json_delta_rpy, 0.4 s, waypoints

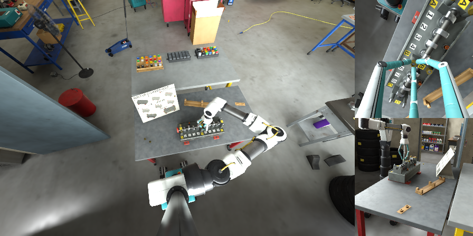R 385 -329 186, 0 0 -100, 100 -6 0, 16, tips 0 -15 200, 12 7 200, -13 8 200. Base. Camera 42 -26 1140, 45 -10 -89, -23 -97 -1

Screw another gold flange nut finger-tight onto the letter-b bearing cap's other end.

{"arm": {"position": {"x": 0.1, "y": -0.9, "z": -0.2}, "rotation": {"roll": 0.1, "pitch": 0.1, "yaw": -21.0}, "grip": 0.00, "thumb": {"thumb_x": 0.0, "thumb_y": 9.0, "thumb_z": -3.0}, "index": {"index_x": -11.9, "index_y": -6.5, "index_z": -4.8}, "middle": {"middle_x": 12.0, "middle_y": -7.7, "middle_z": -5.0}}, "base": {"forward": -0.2, "left": -1.1, "turn_left": 0.0}}
